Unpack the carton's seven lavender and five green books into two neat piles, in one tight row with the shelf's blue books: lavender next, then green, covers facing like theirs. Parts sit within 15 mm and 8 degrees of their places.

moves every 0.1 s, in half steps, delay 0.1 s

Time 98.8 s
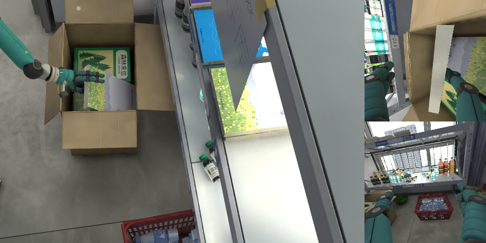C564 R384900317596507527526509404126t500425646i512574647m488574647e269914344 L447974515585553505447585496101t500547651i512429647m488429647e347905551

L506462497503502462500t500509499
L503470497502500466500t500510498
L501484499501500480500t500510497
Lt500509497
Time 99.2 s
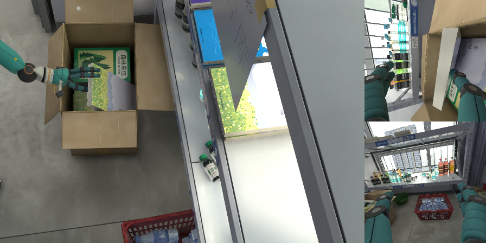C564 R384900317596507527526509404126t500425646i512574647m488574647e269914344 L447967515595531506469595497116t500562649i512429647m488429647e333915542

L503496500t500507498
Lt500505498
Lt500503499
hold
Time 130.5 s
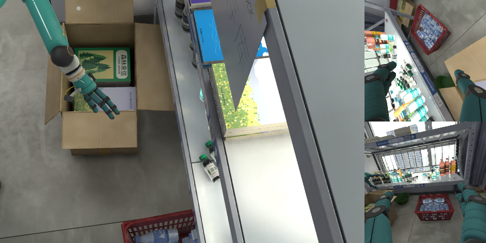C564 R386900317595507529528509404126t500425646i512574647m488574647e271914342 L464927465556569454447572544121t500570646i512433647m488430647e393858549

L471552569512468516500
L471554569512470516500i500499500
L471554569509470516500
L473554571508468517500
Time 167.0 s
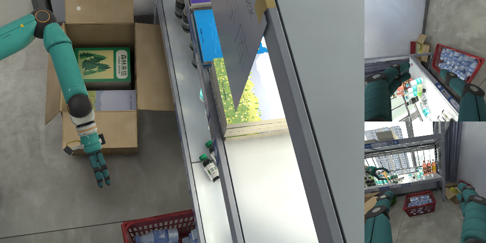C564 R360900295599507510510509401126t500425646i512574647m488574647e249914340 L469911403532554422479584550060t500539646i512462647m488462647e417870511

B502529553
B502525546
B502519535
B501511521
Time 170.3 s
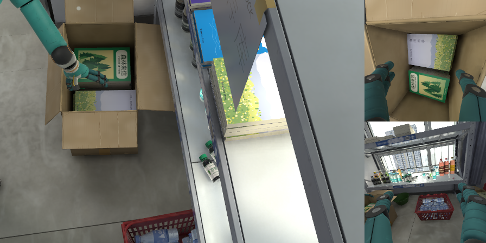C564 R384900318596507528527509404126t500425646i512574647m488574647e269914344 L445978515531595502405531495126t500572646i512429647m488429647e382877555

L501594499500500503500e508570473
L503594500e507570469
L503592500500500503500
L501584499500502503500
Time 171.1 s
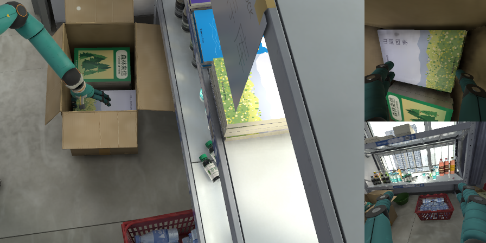C564 R384900318596507527527509404126t500425646i512574647m488574647e269914344 L445999515526597501404526495126t500572646i512429647m488429647e385905542

L501504499
hold
hold
hold
Le507494499
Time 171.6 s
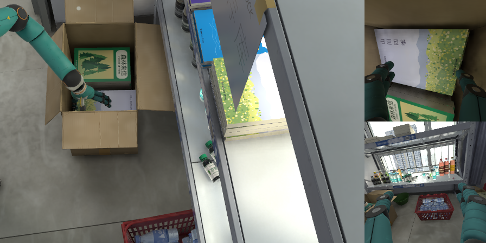C564 R384900318596507528527509404126t500425646i512574647m488574647e269914344 L445999515526597501404526495126t500572646i512429647m488429647e385906541

L499500501e516486499
Le521482500
Le523482498
hold
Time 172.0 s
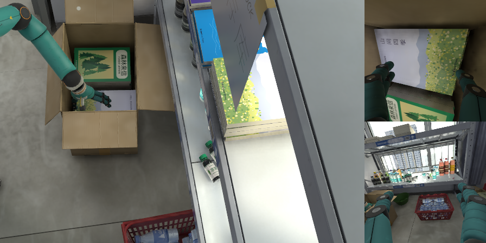C564 R384900318596507527527509404126t500425646i512574647m488574647e269914344 L445999515526597501404526495126t500572646i512429647m488429647e388904540

hold
L500500500
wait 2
Li500491497m500492497
Li500483493m500484493
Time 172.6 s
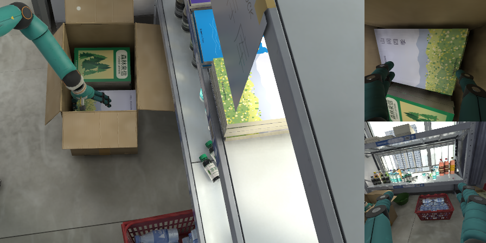C564 R384900318596507527527509404126t500425646i512574647m488574647e269914344 L445999515526597501404526495126t500572646i512429647m488429647e389902540

Li500480490m500480490
Li500481489m500481489
Li500483488m500484489
Li500487490m500488491
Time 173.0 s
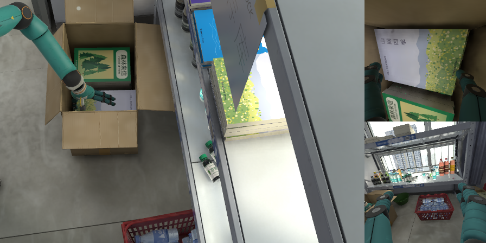C564 R384900318596507527527509404126t500425646i512574647m488574647e269914344 L445999515526597501404526495126t500572646i512406636m488407636e389902540

Li500493494m500492494
hold
hold
hold
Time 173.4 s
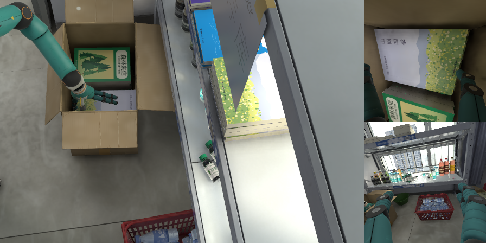C564 R384900318596507527527509404126t500425646i512574647m488574647e269914344 L445999515526597501404526495126t500572646i512397628m488396628e389902540

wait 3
L487512501501498504500
L474524502502498509500
L470530503501498510500e505510490
L473532503500498508500
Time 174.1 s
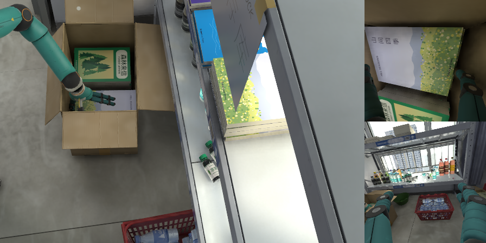C564 R384900318596507527527509404126t500425646i512574647m488574647e269914344 L441999515522598502403522494126t500572646i512397628m488396628e389904539

L482542501
L484552501500500500500
L490552501500500500500
L493546501500500503500
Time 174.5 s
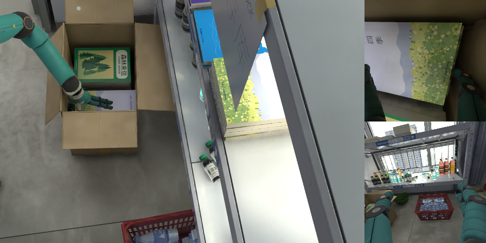C564 R384900318596507527527509404126t500425646i512574647m488574647e269914344 L439999515520598502402520493126t500568648i512397628m488396628e390909535

L503526500501500499500
L510514502500502492500
L520508504501502486500
L528500504501500486500
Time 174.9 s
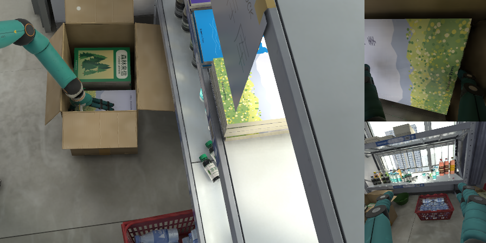C564 R384900318596507528527509404126t500425646i512574647m488574647e269914344 L440999515521598502402521494126t500576644i512397628m488396628e391913531

L532494503501500486500
L528494501502500487500
L504498502500500497500
L483500499498500507500
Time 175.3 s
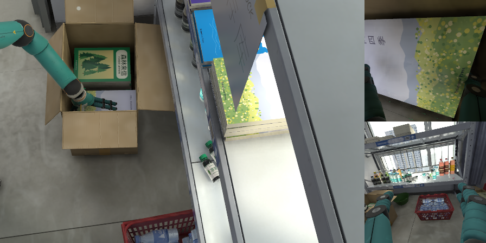C564 R384900318596507528527509404126t500425646i512574647m488574647e269914344 L444999516526596503404526494126t500582641i512397628m488396628e390914530

L477502499500500508500
L479502500500500506500
L486508499498500504500
L496512501
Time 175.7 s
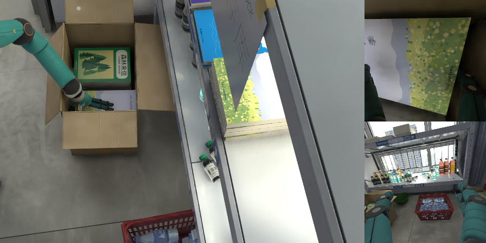C564 R384900318596507527527509404126t500425646i512574647m488574647e269914344 L440999515521598502403521494126t500571646i512397628m488396628e389913532

L506508500500500497500
L514500501502500493500
L521494500500500492500
L524494500500500492500e506498497
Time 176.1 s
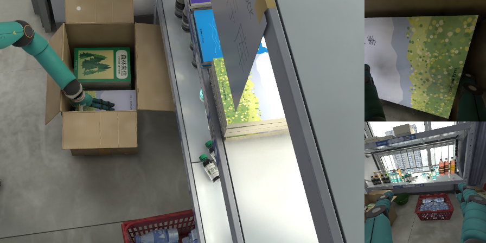C564 R384900318596507528527509404126t500425646i512574647m488574647e269914344 L441999516523597502403524494126t500573645i512397628m488396628e389914530

L528492501502500490500e506498497
L531490501501500489500e503500497
L525490501
hold
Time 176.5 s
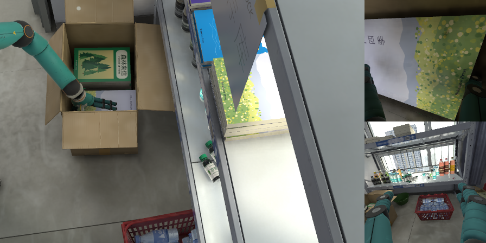C564 R384900318596507528527509404126t500425646i512574647m488574647e269914344 L444999516528596502404528494126t500584640i512397628m488396628e390914530

hold
hold
L489478499500500503500
L465464497500500508500
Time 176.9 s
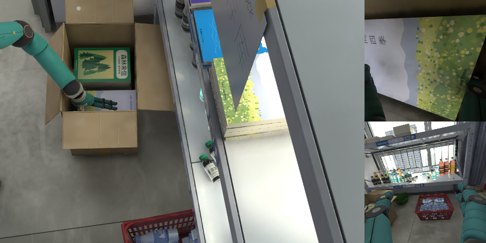C564 R384900318596507528527509404126t500425646i512574647m488574647e269914344 L444999516529596502404529494126t500584640i512397628m488396628e389914530

L466476498500500508500
hold
L494500500
hold
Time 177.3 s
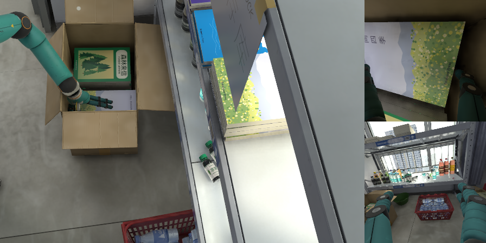C564 R384900318596507527527509404126t500425646i512574647m488574647e269914344 L439999515525597502403525493126t500571646i512397628m488396628e388910536

Lt500501499i500528517m500529517
Lt500500499i500534518m500535518
hold
Lt500500499i500515505
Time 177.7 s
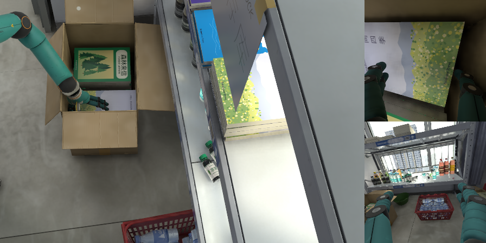C564 R384900318596507527527509404126t500425646i512574647m488574647e269914344 L439999515525597502403525493126t500569646i512423644m488424644e388910536

Li500508501m500507501
Lt500501499
Lt500501499
Lt500502500i500501501m500502501
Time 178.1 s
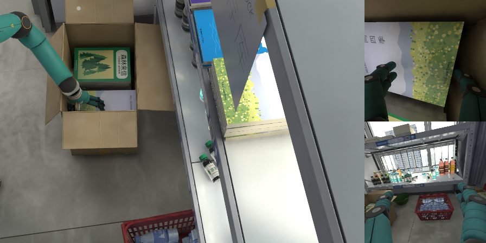C564 R384900318596507527527509404126t500425646i512574647m488574647e269914344 L439999515525597502403525493117t500568646i512434646m488434646e388910536

Lt500497501i500504501m500504501
Lt500499499i500500501m500499500
Li500499500m500499500
hold
hold
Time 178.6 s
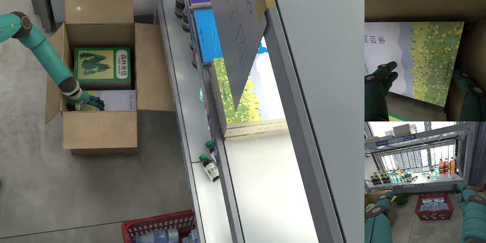C564 R384900318596507527527509404126t500425646i512574647m488574647e269914344 L439999515525597502403525493113t500565646i512435647m488435647e388910536

L507510502500500497500t500504499
L518518502500500494500
L527514500501500489500
L533502500501500486500
